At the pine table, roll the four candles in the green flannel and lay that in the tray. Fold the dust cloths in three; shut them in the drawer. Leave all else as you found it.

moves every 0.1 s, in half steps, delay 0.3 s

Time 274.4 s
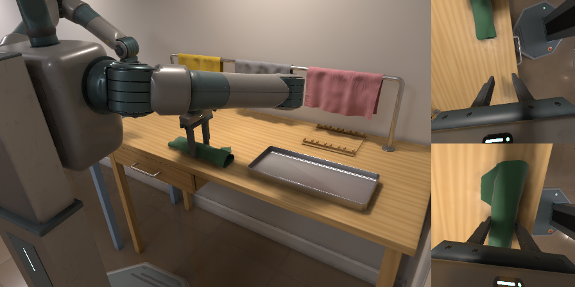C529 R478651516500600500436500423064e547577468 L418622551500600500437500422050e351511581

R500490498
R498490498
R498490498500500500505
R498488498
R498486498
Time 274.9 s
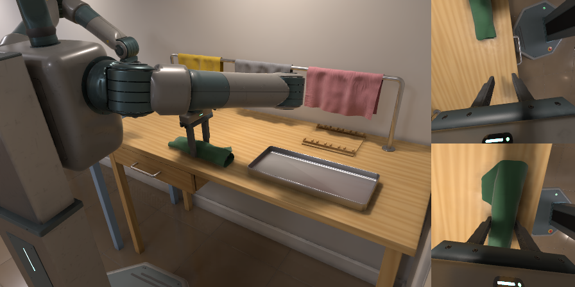C529 R478650516500600500436500423064e547576468 L418622551500600500437500422050e351511581

R498488498500500500505
R500490500500500500505
R500494498500500500505
R498496498500500500505
R498498498500500500505
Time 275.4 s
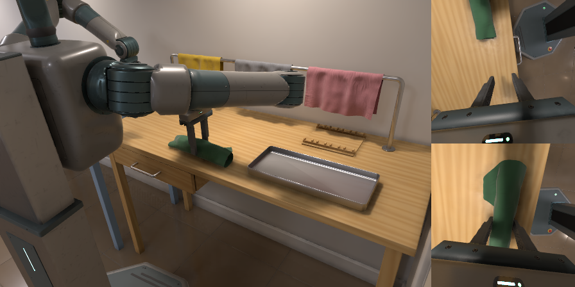C529 R478648516500600500436500423054e548575468 L418622551500600500437500422050e351511581

R498498498500500500505
R500498500500500500505
hold
R500500500500500500505
R498500498
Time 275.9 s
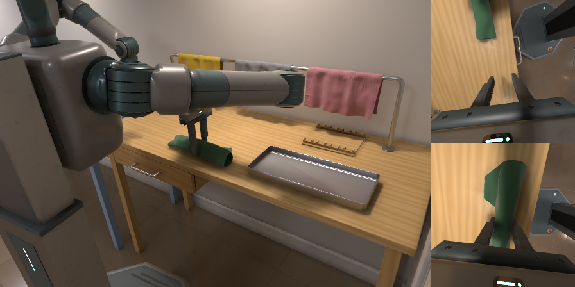C529 R478648516500600500436500423044e548575468 L418622551500600500437500422050e351511581

R498500498500500500505
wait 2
R500498498
R500496498
R500494498
R498492498
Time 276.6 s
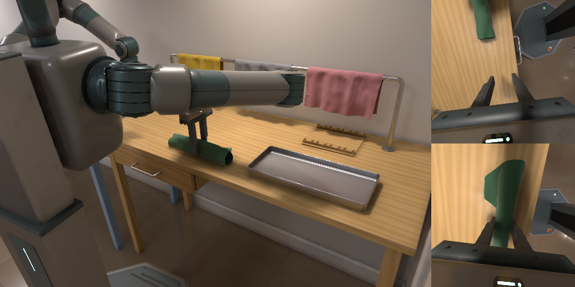C529 R478647516500600500436500423042e548575468 L418622551500600500437500422050e351511581

R498490498
R498488498502500500505
R498486500500500500505
R498486500500500500505
R498486500500500500505
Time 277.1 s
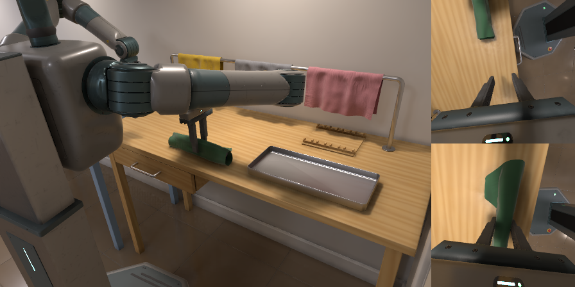C529 R478647516500600500436500423040e548574468 L418622551500600500437500422050e351511581

R498486498500500500505
R500488498500500500505
R500494498500500498505
R500496498500500498505
R498498498500500500505
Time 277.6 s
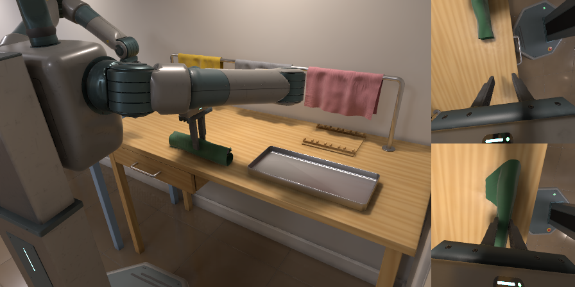C529 R478644516500600500436500423028e548573468 L418622551500600500437500422050e351511581

hold
hold
hold
hold
R500494500
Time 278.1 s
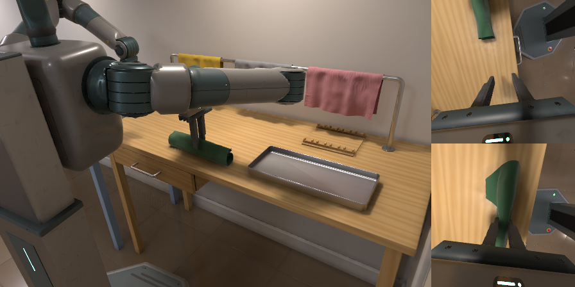C529 R478644516500600500436500423025e548573468 L418622551500600500437500422050e351511581

R500490500
R500486500
R498484500
R498482498
R498480498
R500476498e500482504
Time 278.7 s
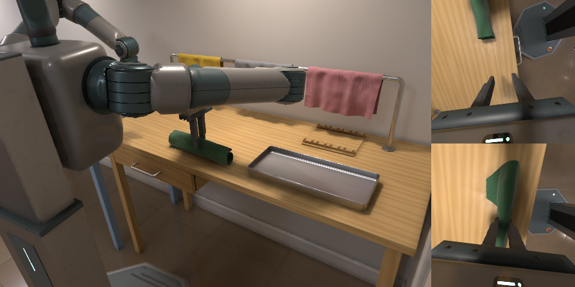C529 R478643516500600500436500423025e548572468 L418622551500600500437500422050e351511581

R500474500e502478504
R500474500
R500476500
hold
R500488500
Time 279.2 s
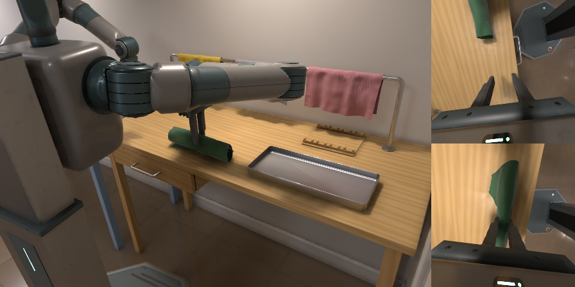C529 R478639516500600500436500423025e548570469 L418622551500600500437500422050e351511581

hold
hold
hold
R500488498
R502480496
R504466496
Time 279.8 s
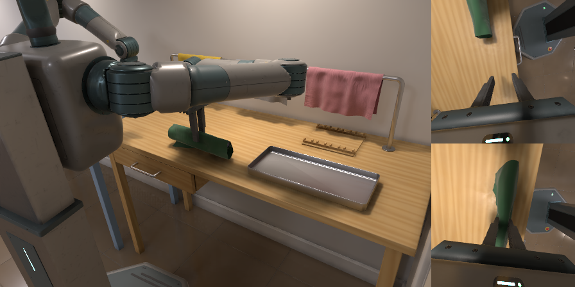C529 R479636516500600500436500423025e549567469 L418622551500600500437500422050e351511581

R508458494
R514452491
R519454485
R527462481
R533468474
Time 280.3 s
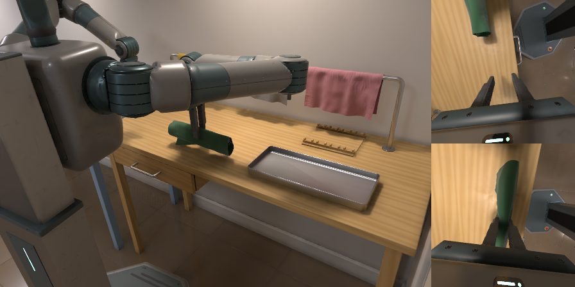C529 R480632516500600500436500423025e549565468 L418622551500600500437500422050e351511581

R545474468500498498500
R556476459
R566482451
R572484449
R574486446500498500500
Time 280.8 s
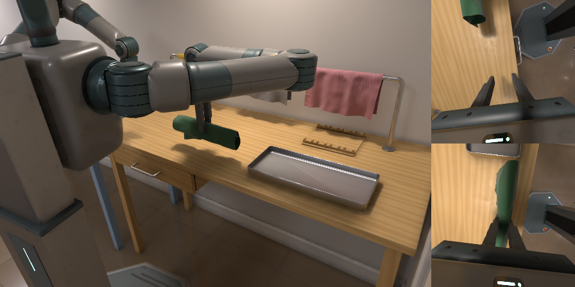C529 R486625511500600500436500423025e553560461 L418622551500600500437500422050e351511581

R574488446
R572490447
R572492447
R572492447
R572492447500498498500e503486400
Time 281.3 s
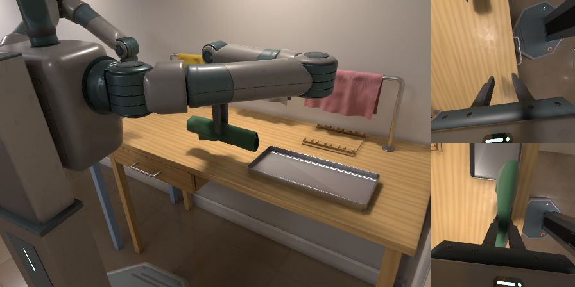C529 R502622501500600500437500422025e558558440 L418622551500600500437500422050e351511581

R572492447
R572494449
R570494449
R570496449
R568496449500498500500
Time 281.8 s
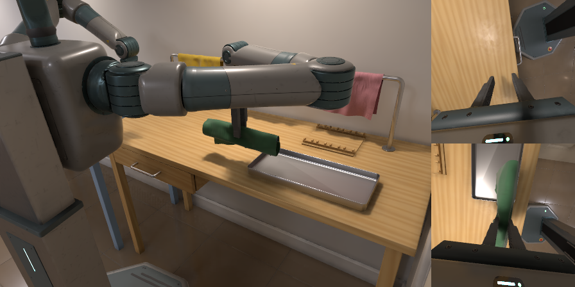C529 R517622490500600500438500422025e560556418 L418622551500600500437500422050e351511581

R566498449
R566498449
R566498447
R566498449500500498500
R566498449500498498500
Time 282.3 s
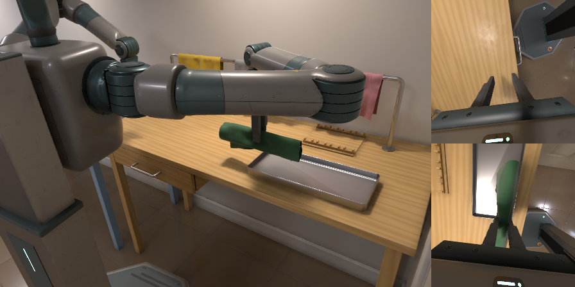C529 R532622479500600500438500421025e557555400 L418622551500600500437500422050e351511581

R566500449
R566500447
R566502447
R564502449
R558504453500498498500
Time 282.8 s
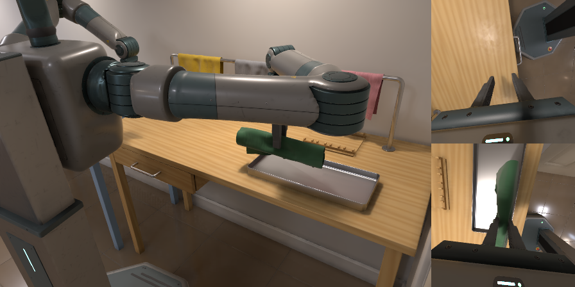C529 R546622469500600500439500421025e553554385 L418622551500600500437500422050e351511581

R552506459
R545508468
R537510474
R525518485
R516524491
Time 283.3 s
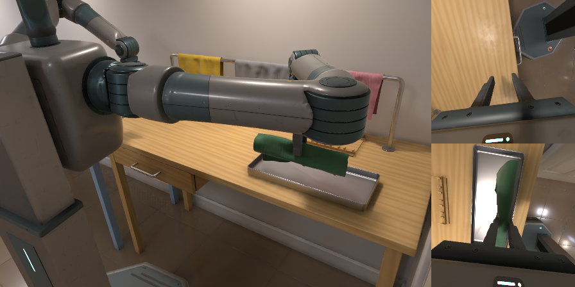C529 R559624459500600500440500420025e549553375 L418622551500600500437500422050e351511581

R508526500
R502522502
hold
hold
hold
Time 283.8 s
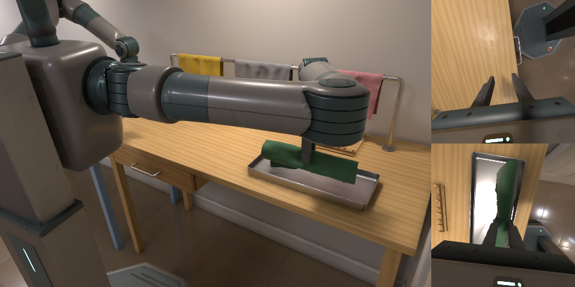C529 R564629456500600500440500420025e548553373 L418622551500600500437500422050e351512581

hold
R498496498
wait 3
R500502502
R502508506
R507514514
R509516518
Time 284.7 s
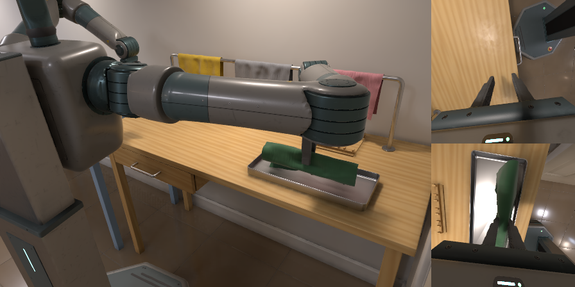C529 R565631457501600500440500420025e548553374 L418622551500600500437500422050e351511581

R513520523
R515520523
R517522525
R517522525
R517520525
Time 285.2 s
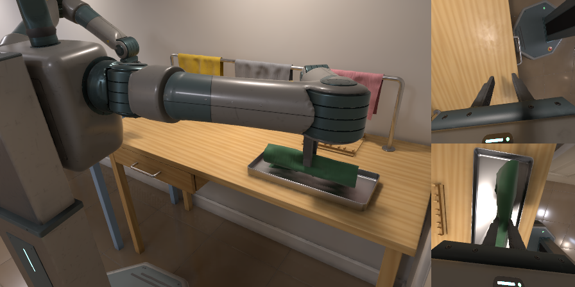C529 R567635460500600500440500420025e549554377 L418622551500600500437500422050e351511581

R515520523
R513516521
R511514517
R507512512
R504510506
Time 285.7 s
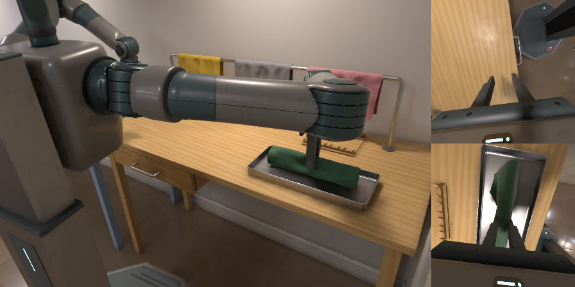C529 R571640465500600500440500420025e552556383 L418622551500600500437500422050e351511581

R500508502
R498506500
hold
R496504498
hold
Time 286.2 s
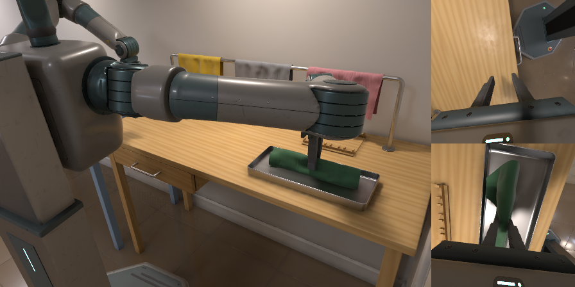C529 R572643467501600500440500420025e553557386 L418622551500600500437500422050e351511581

hold
hold
hold
hold
R496502496500500502540
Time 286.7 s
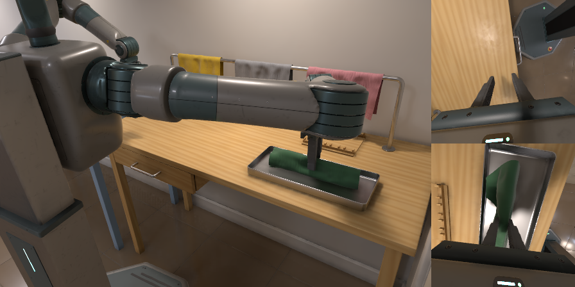C529 R572643467501600500440501420025e553557386 L418622551500600500437500422050e351511581

R494500492500500502540
R491498488500500500540
R489494488500500500515
R490494490
R492496492
R494494496
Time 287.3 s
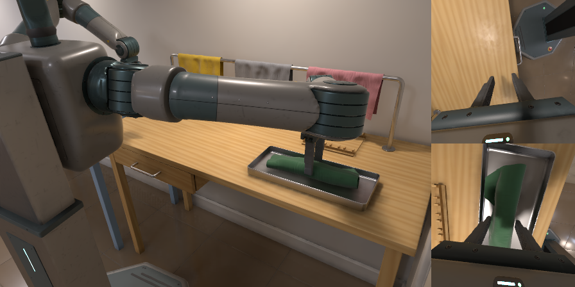C529 R572644466500600500440500420076e553557385 L418622551500600500437500422050e351512581

R496490496
R496480498
R496470498
R496452500
R498438500
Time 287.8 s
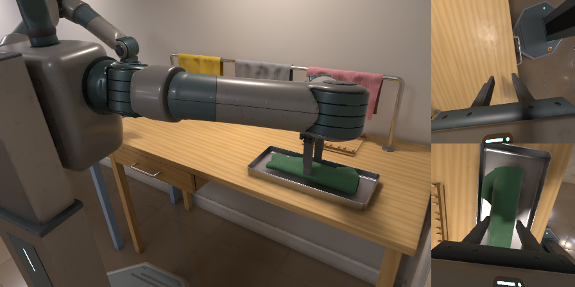C529 R571643465500600500440500420076e552557384 L418622551500600500437500422050e351511581

R498426498
R498426498
R498446498
hold
hold
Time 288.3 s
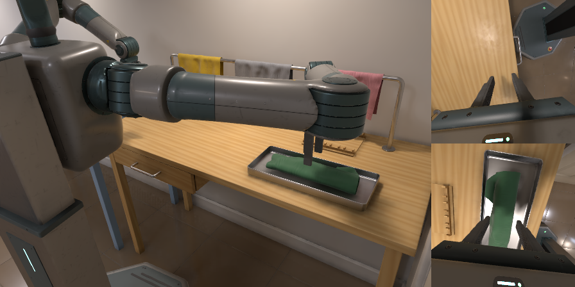C529 R571632465500600500440500420076e552555382 L418622551500600500437500422050e351511581

hold
hold
hold
R496508494500500500460
R495518488500500500460
R497532480500500500460
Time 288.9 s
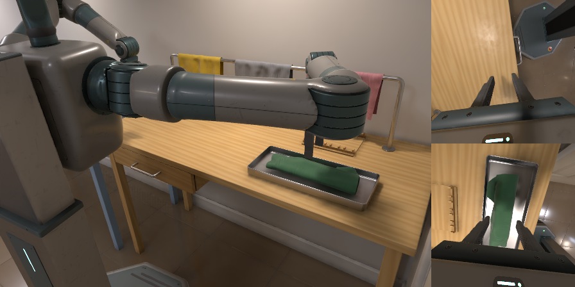C529 R571627465500600500440500420076e552554382 L418622551500600500437500422050e351511581

R499542478500500500465
R499550478
R501552480
R501550484
R501546488
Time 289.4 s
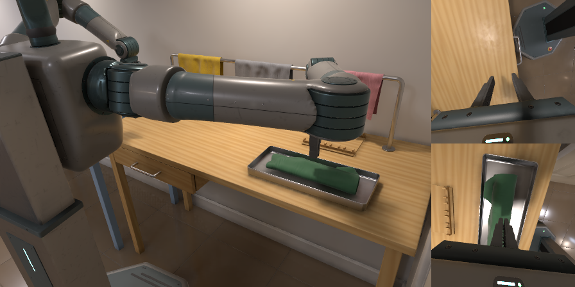C529 R571632463500600500440500420000e551555380 L418622551500600500437500422050e351511581

R500538494
R500530496
R498520498
R496516496
R492510492
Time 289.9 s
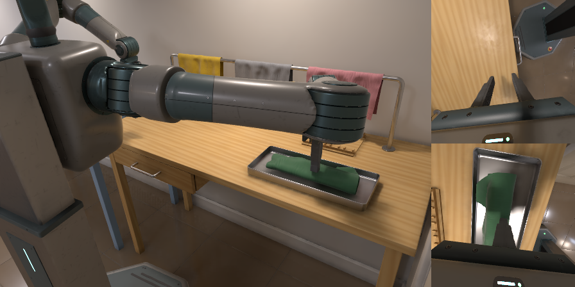C529 R571642459499600500440500420000e551556379 L418622551500600500437500422050e351511581

R487508487
R485506481
R481506477500500500500
R479506475
R477504473
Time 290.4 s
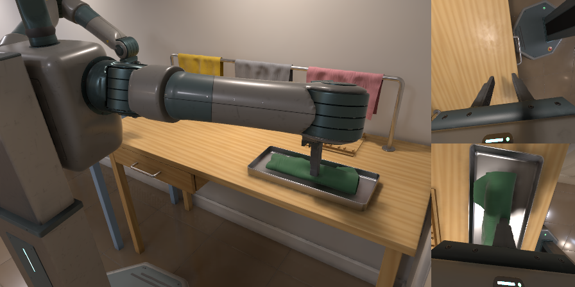C529 R571645459500600500440500420000e550556379 L418622551500600500437500422050e351511581

R477504473
R479504473
R479504477
R481504479
Re496506492 Le502502500
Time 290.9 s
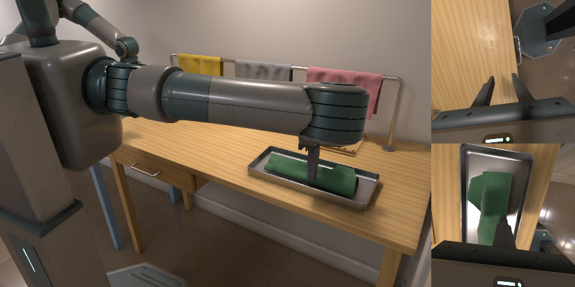C529 R567645454501600501440501420000e548554374 L418622551500600500437500422050e351512581

hold
hold
hold
hold
hold
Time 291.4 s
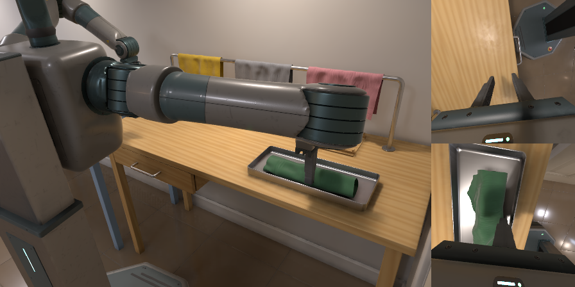C529 R565646451500600500440500420000e546554371 L418622551500600500437500422050e351512581

R498496498 L498496500
R498486498e502488504 L498486500e504486500
R498470498e502472504 L498470500e504470500
R498450500e502454504 L498452498e504454500
R498436500e502446502 L496438498e500444498
R496434500e502446502 L496436498e500444498
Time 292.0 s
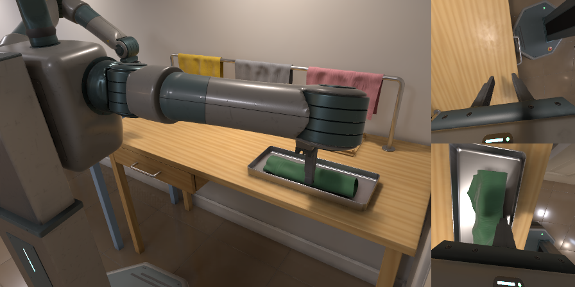C529 R565646450500600500440500420000e546554371 L418621551500600500437500422050e351511581

R496438500e502448502 L496438498e500446500
R498440500e502446504 L498442498e502446502
R498440498e502444504 L498442500e504446502
R498438498e502440504 L498440500e504444500
R498440498e502442504 L496442500e504446500
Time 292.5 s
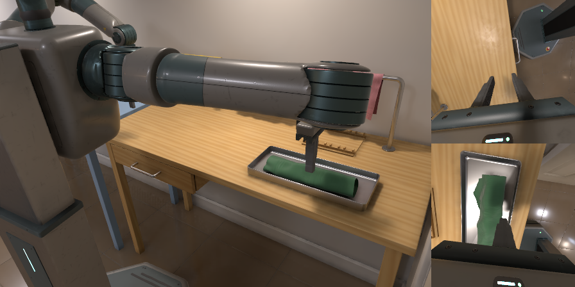C529 R564634451500600500440500420000e546543371 L418610551500600500437500422050e350500580

R498442498e502444504 L496444498e504446500
R498444500e502446504 L496444498e504446500
R498448500e502446506 L498450498e506450502
R498460500e504452508 L498460500e508458504
hold
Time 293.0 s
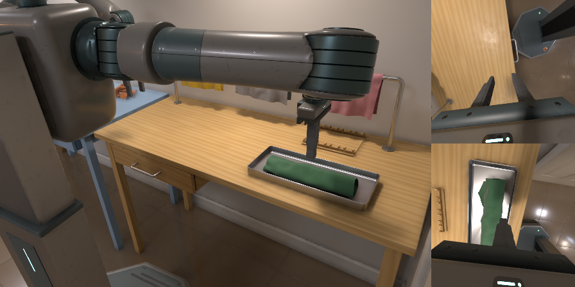C529 R564622450500600500440500420000e546531370 L418598551500600500437500422050e350488580

hold
R496496500
hold
hold
hold
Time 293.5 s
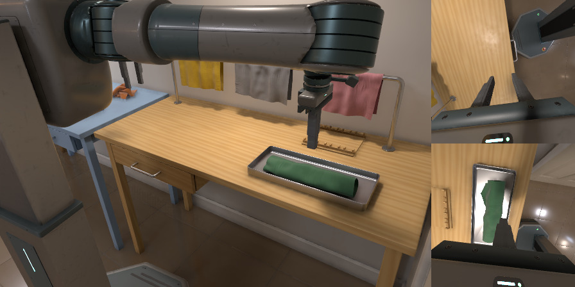C529 R565615451500600500440500420000e546523371 L418591551500600500437500422050e351480581

hold
B499504498
B497514493
B493529485
B490544478
B488554474
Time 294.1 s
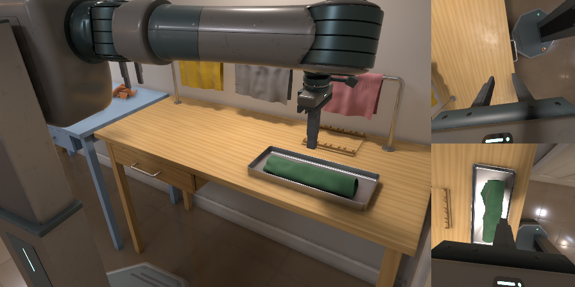C529 R564615450500600500439500420000e546523371 L418591552500600500437500423050e351480581

B487559472
B487558472
B489552474
B491540479
B494526486
